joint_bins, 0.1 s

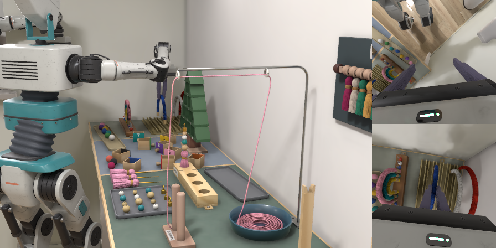R joints 82 34 -64 60 -104 90 -13, 652 -267 151, 23 16 -96, 57 -82 0, 15. L joints 127 40 -101 100 -61 98 -121, 420 180 289, 0 0 -100, 0 100 0, 128. Torso joints 333. Base. Camera -1427 -1182 548, 91 34 -23, 35 -94 0

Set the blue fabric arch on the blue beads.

127 131 128 145 129 131 142 18 128 128 128 128 128 128 128 255 128 128 128 128
